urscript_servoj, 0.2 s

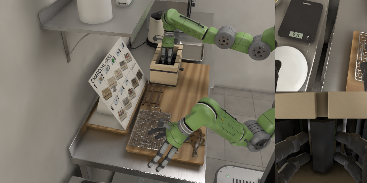R joints 11 31 55 22 62 -140 135, 632 -273 1041, 0 13 -99, 0 -99 -13, 39, tips 19 -26 146, 18 28 147, -18 28 147, -18 -27 146. L joints 31 3 38 96 54 -121 118, 568 429 1087, 63 14 -77, 21 -98 0, 126, tips 18 74 147, 18 -74 147, -18 -74 147, -18 74 147. Torso joints 769. Base. Camera 459 1048 1866, 20 -75 -62, -97 -24 -2
servoj([0.1955, 0.5374, 0.9529, 0.3906, 1.0742, -2.4351, 2.3505]) # right
rq_move(177) # right
set_thumb([0.019, -0.026, 0.146]) # right
set_index([0.018, 0.028, 0.147]) # right
set_middle([-0.018, 0.028, 0.147]) # right
set_ring([-0.018, -0.027, 0.146]) # right
servoj([0.5431, 0.0499, 0.6639, 1.6701, 0.9356, -2.1098, 2.0656]) # left
rq_move(0) # left
set_thumb([0.018, 0.074, 0.147]) # left
set_index([0.018, -0.074, 0.147]) # left
set_middle([-0.018, -0.074, 0.147]) # left
set_ring([-0.018, 0.074, 0.147]) # left
set_torso([0.769])
set_base([0.000, 0.000, 0.0000])

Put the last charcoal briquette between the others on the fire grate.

servoj([0.1967, 0.5437, 0.9487, 0.3876, 1.0741, -2.4347, 2.3484]) # right
rq_move(163) # right
set_thumb([0.019, -0.032, 0.147]) # right
set_index([0.018, 0.029, 0.147]) # right
set_middle([-0.018, 0.030, 0.147]) # right
set_ring([-0.018, -0.029, 0.146]) # right
